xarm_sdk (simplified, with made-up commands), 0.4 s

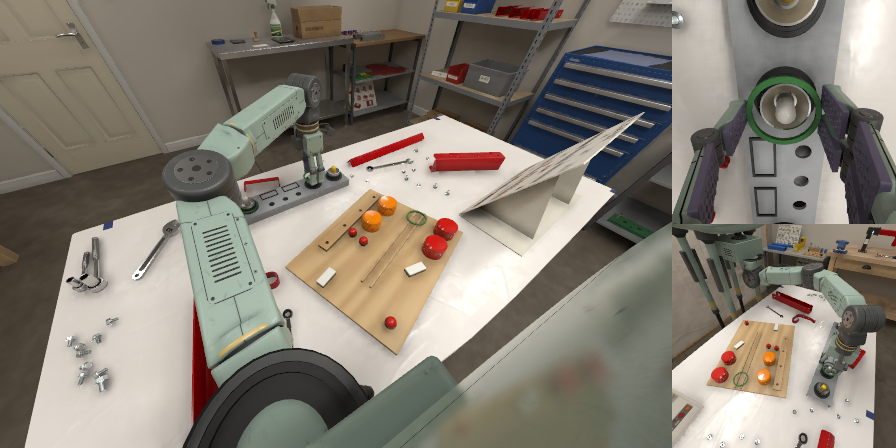R 809 -269 69, 0 0 -100, -100 -6 0, 59. Base. Head -29 48. Camera 225 -38 505, 59 -32 -74, -48 -88 0
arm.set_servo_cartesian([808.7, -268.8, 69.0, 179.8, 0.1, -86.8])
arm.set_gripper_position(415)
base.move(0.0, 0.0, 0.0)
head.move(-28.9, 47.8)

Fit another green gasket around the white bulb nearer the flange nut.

arm.set_servo_cartesian([807.5, -268.8, 56.0, 179.9, 0.1, -86.8])
arm.set_gripper_position(400)
base.move(0.1, 0.0, 0.0)
head.move(-28.8, 47.7)
